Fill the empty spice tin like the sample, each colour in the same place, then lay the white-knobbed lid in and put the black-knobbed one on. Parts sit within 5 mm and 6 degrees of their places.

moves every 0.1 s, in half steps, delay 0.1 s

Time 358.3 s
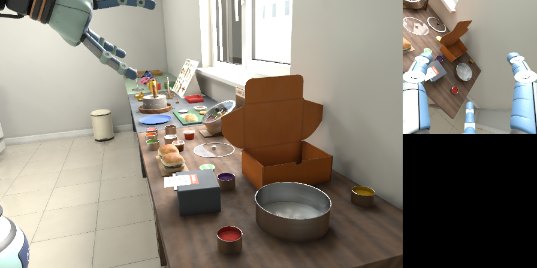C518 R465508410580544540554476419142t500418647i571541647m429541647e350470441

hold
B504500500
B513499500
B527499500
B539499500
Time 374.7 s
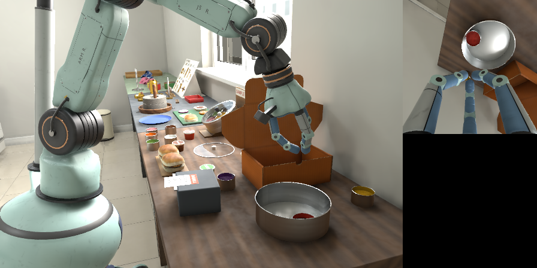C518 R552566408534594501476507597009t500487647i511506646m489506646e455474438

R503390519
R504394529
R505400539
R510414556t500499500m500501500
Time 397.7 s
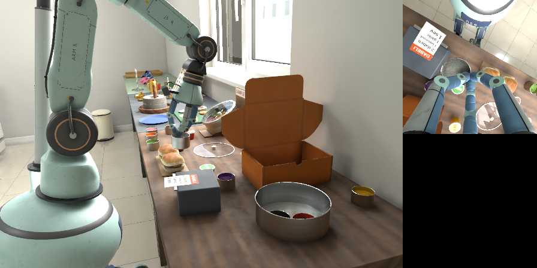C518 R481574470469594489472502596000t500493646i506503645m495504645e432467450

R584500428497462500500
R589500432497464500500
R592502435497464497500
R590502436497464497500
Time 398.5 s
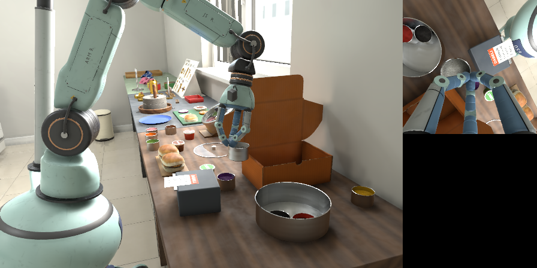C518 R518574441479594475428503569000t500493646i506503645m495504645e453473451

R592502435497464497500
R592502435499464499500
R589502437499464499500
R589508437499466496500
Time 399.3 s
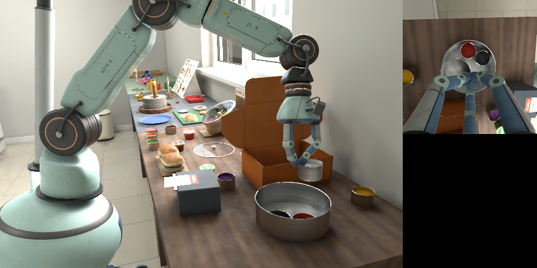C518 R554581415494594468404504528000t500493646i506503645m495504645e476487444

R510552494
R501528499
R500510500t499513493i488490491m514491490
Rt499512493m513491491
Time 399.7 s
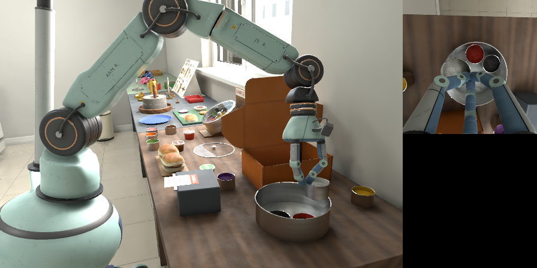C518 R556590414496594467403505526000t500493646i506503645m495504645e481492443

Rt499513493
R500502500t499513493
R500510497
R500522494
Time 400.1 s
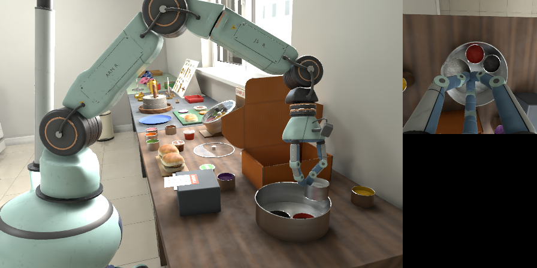C518 R556590414496594467403505526000t500492646i507503646m495504645e481492443

R500530494
R500532497
R500532500
R500534503
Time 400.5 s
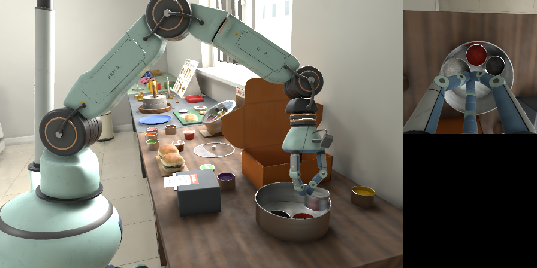C518 R556596413496594467403505526000t500492646i507503646m495504645e483494442

R501536501
R500534500
R501530499
R501522499
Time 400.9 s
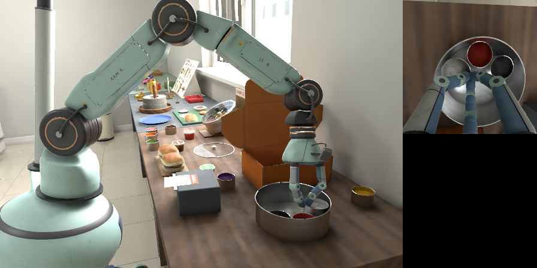C518 R556603413496594467403505526000t500492646i507503646m495504645e486497442

R501510499
hold
R500500500
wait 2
R501502499t499514492i488490491
R502506496t499510494i491492494m510493493
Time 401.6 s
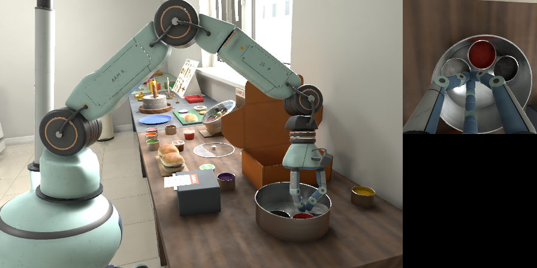C518 R556606413496594467403505526000t500492646i507503646m495504645e487499442

Rt500504498i497497498m504497498
Rt500499500i501500500m499501500
Rt500497500i502501500m497501500
R500502500t500497500m497501500
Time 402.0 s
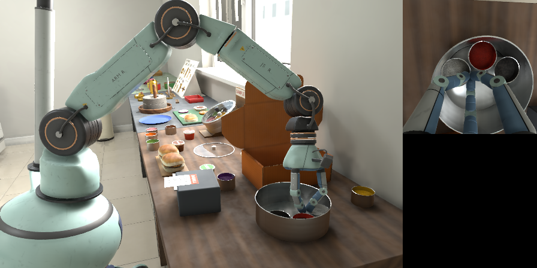C518 R557607412496594467403505526000t500491646i508504646m495505645e487499442

Ri501501499
hold
R500496500t500498501
R501488499
R501470499
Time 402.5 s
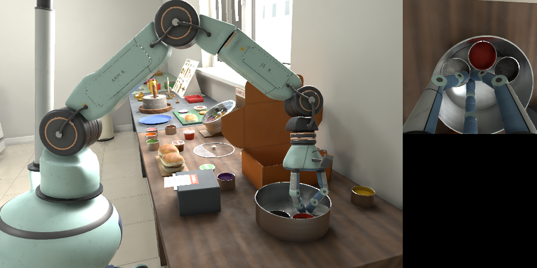C518 R557607412496594467403505526005t500489646i510505645m492506645e487499442

R499448501i501500501m499500500
R493424507i501501501
R484410515501500499500m498500501
R462420536504500499500t500499500i501501500m497500501
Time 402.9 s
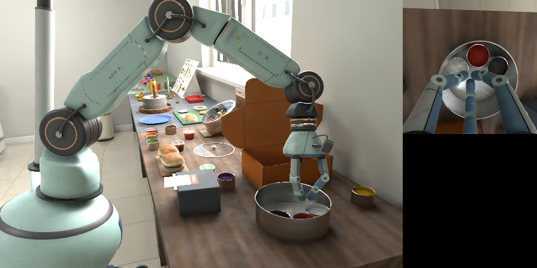C518 R556596413496594467403505526007t500488646i510505646m492506645e483494442

R440442556506500500500m497501501
R427470568506502500500t500499500i501501500
R421490570506502500500
R418500573507502499500
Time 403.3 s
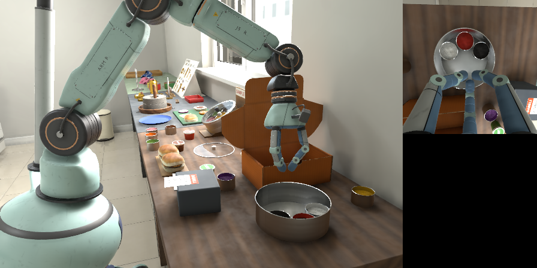C518 R545583423497595470404505526010t500487646i511506646m489507646e469483446

R418502573507500499500
R419500575507500499500
R419500575508502500500t500499500i501500500
R419502575508502500500
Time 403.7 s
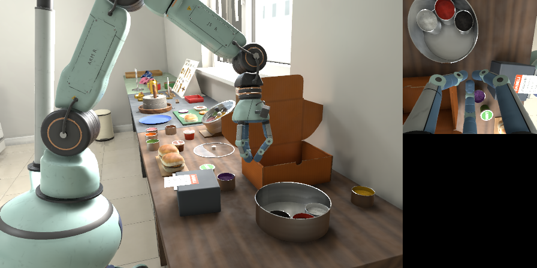C518 R529583437499597474404506526010t500487647i511507646m488507646e455474451

R421502573506502500500
R419500575506502500500
R419500575508502500500
R418500573508500500500
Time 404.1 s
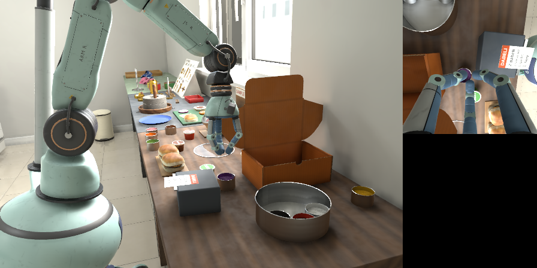C518 R509583456500598479404506528011t500486646i512507646m488507646e442469452

R421500573508500500500i500501500m499500500
R419502575508502500500
R418502576508502500500
R420500576508502500500
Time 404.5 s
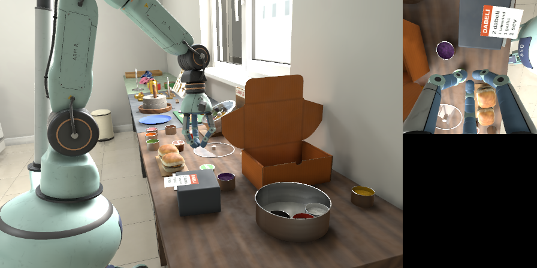C518 R491583472500599484404505529012t500486646i512507646m488507646e431466449

R426500579508500500500t500499500i501500500
R430500587508500500500
R435500587508502500500
R441500593508502500500
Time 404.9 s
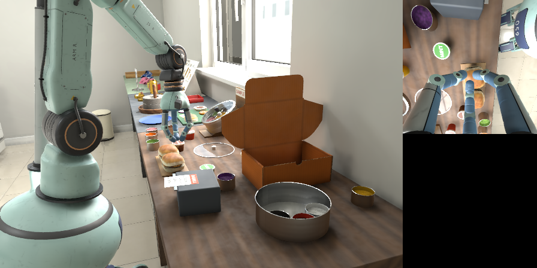C518 R475583489501599489404505529013t500485646i513507646m488507647e428466446

R449500599508502500500
R456502604508500500500
R460502605508500500500m499501500
R461500607508502500500
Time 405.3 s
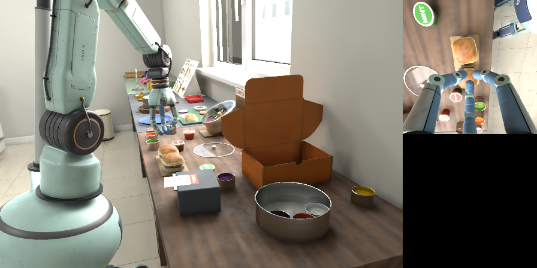C518 R464583506502600493405504530013t500485647i513507646m488507647e431467451

R461500607508502500500
R463500605507500499500
R463500605507500499500
R463502605510502499500
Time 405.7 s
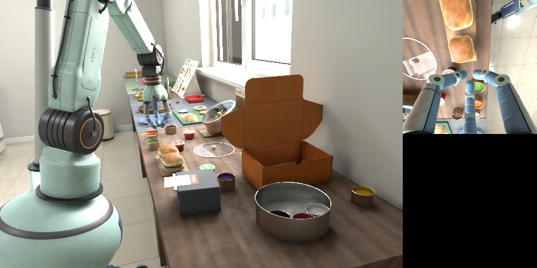C518 R454583532503600498405503531014t500485646i513507646m487508647e435470464

R463502605510502499500t500499500
R463500605508500500500
R461500607508500500500
R463502605507502499500
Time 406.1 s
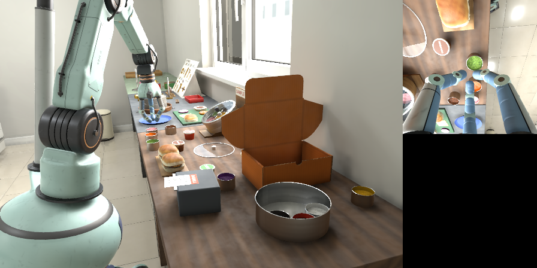C518 R446583554504600504405502532015t500484646i513507646m487508647e435475478

R463502603507502499500i501501500m499500500
R463500603510500499500
R463500603510500499500
R463506603507502499500
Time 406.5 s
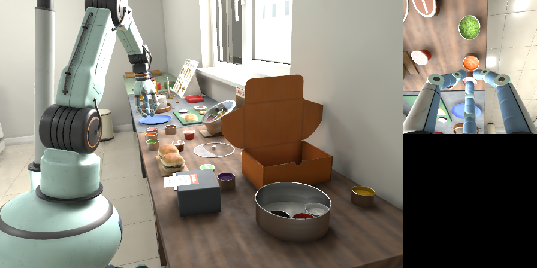C518 R437583577504600509406501533016t500484646i514508646m486508647e432483493

R465516599507502499500
R470544580507500499500
R480566558507500499500
R490564531
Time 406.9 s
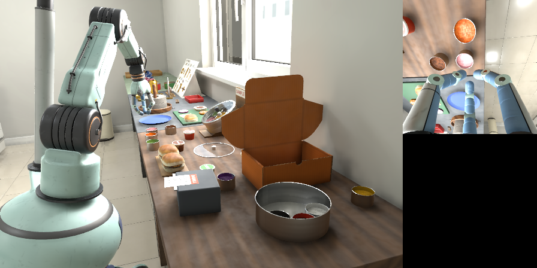C518 R429587597505599513406501534016t500484646i514508646m486508647e428495508

R498550510
R501528501
hold
hold
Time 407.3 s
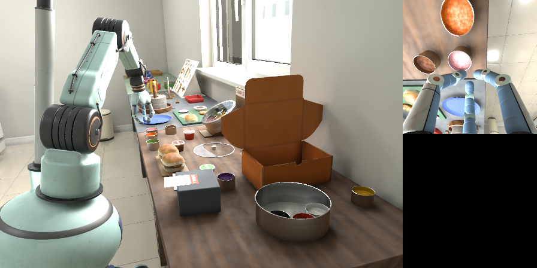C518 R428598602505599515406500534016t500484646i514508646m486508647e427501513

hold
R501520499
R501540499
R501546499
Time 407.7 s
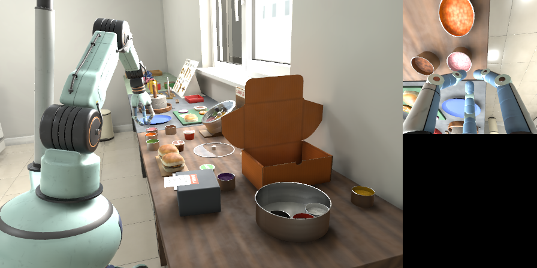C518 R428601601505599515406500534016t500484646i514508646m486508647e427501513

R500540500
R500524500
hold
hold
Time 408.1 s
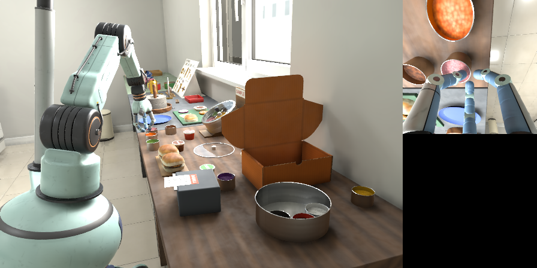C518 R428608601505599515406500534016t500484646i514508646m486508647e428504515

Rt500504500i496498500m504498500
hold
Rt500504500i496498500m505498500
Rt500504500i496497500m505497500
Rt500504500i496497500m505497500
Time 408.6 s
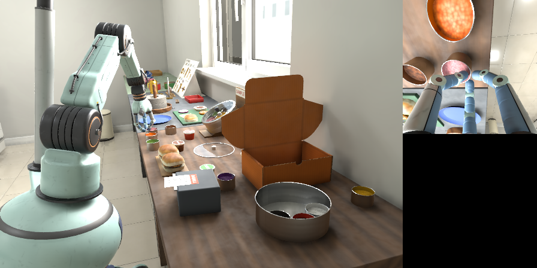C518 R428608601505599515406500534008t500488646i511507646m489506647e428504515

Rt500504500i496497500m505497500
Rt500500501i496497500m501499499
Rt500503499i496497498m505496497
Rt500510494i487492491m514491490
Rt500517490i480488484m522487484
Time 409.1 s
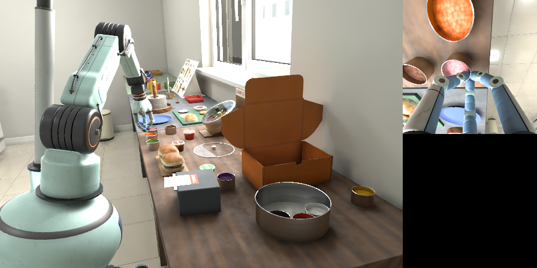C518 R428607601505599515406500534002t500491647i507504647m492505647e428504515

R500498500t500518488i478487482m523486482
R500476500t500518489i481487485m518486485
R500454500i480488484m519486484
R500446500
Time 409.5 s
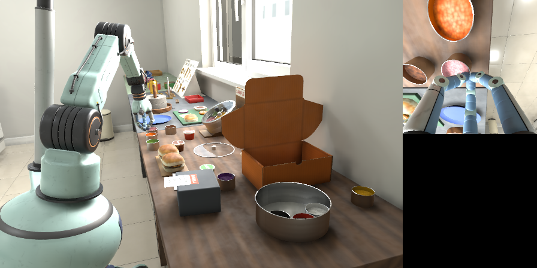C518 R428606601505599515406500534000t500492646i505503645m498504644e428504515

R500452500t500515491i482489486m516488487
R500472500t500512493i486492489m513490490
R500488500t500513493i485491489m514489490
Rt500515491i482490486m516488487
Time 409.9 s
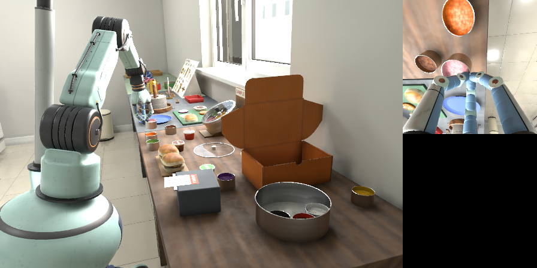C518 R428596601505599515406500534000t500492646i505503645m498504645e427500512

Rt500517490i480488485m518487485
R500496500t500518489i479488483m519486484
R500476500
R501452499
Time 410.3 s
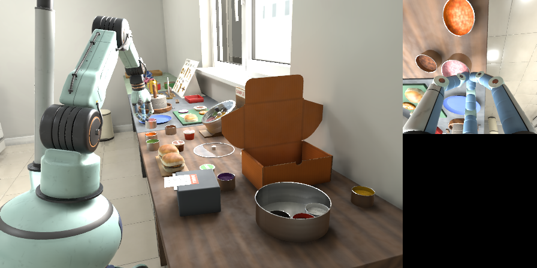C518 R428596601505599515406500534000t500492646i505503645m498504644e427500512

R505430485500506500500
R513416470500514500500
R525426443499524499500t500516491i482490486m516488487
R534448421499534499500t500512493i485492490m512490491
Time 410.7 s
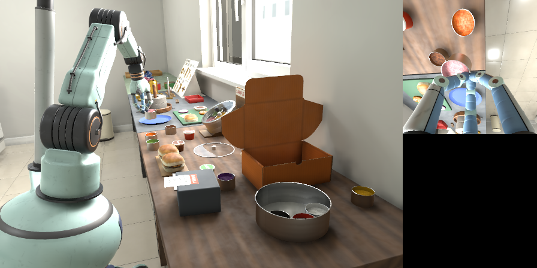C518 R430582598506599515408500538000t500492646i505503645m498504644e428493506

R541470407499540499500t500513493i484491489m513489490
R541488405499542501500t500515491i482490487m516488487
R544496402497544500500t500517490i480489485m518487485
R544500402497544500500t500518489i479488483m519486484
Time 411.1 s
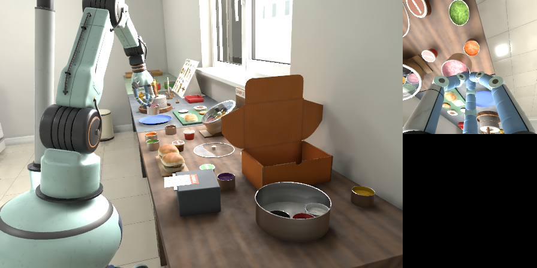C518 R438574579510599513422500562000t500492646i505503645m498504645e431481490

R544500399497546500500
R544500402499544499500
R544500402499544499500
R544500402497544500500
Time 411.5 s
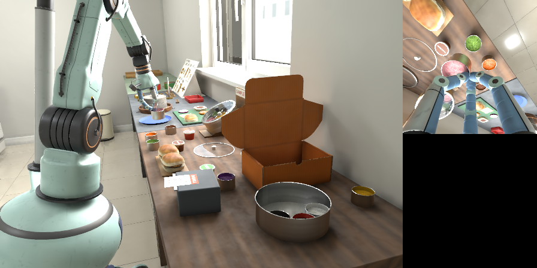C518 R447574561513599509443500582000t500492646i505502645m498504645e433473475

R544500402497544500500
R542500403497544500500
R542500403497542500500
R544500402497544500500
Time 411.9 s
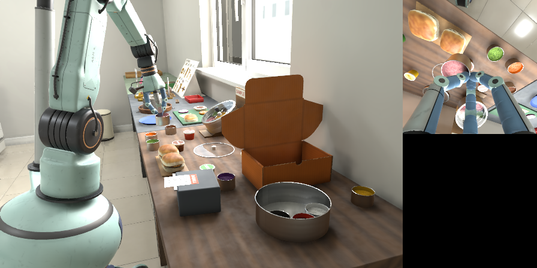C518 R457574537515599503477501597000t500492646i505502645m499504644e433469461

R544500402497544500500
R545500403497544500500
R548500404497544500500
R551500407497544500500
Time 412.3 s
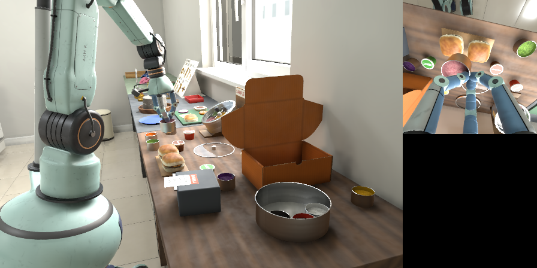C518 R466574518515599498506501600000t500492646i505502645m499504644e430466449

R556498410497544500500
R560498414496542498500
R565500413496542498500
R567500413499544499500
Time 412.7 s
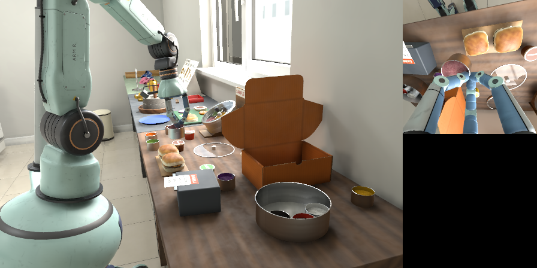C518 R479574495512599492541503591000t500492646i505502645m499504644e425465443

R570498416499544499500
R571498418497544500500
R573500419497542500500
R573500419497542500500
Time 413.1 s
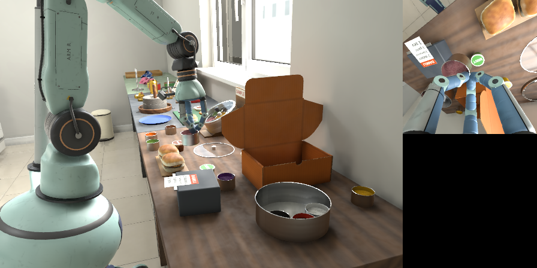C518 R493574476508599488569503572000t500492646i505502645m499504644e425465446

R573500416497544500500
R571500418499544499500
R571500418499542499500
R571500418497542500500
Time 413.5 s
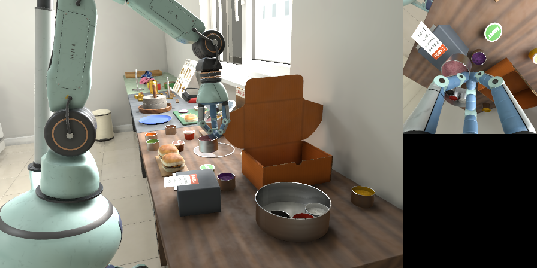C518 R509574458503599485589504546000t500492646i505502645m499504644e434467450

R574500415497544500500
R573500416497544500500
R573500416499544499500
R571500418499542499500
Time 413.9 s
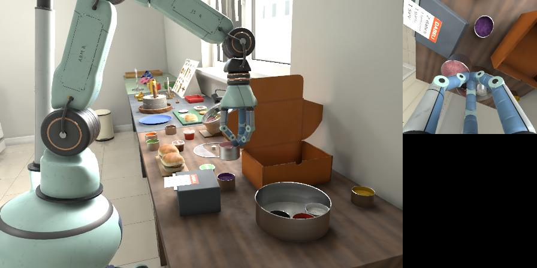C518 R522574443498599484598505519000t500492646i505502645m499504644e448471449

R569508418499542501500
R567520422499540501500
R553546437499532499500
R535566458499522499500
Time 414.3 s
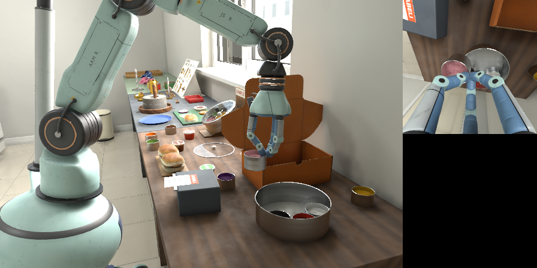C518 R539576423492599486598506483000t500492646i505502645m499504644e465479443

R517564480
R507550493
R500526500
R499508501t500516491i482490486m515488487
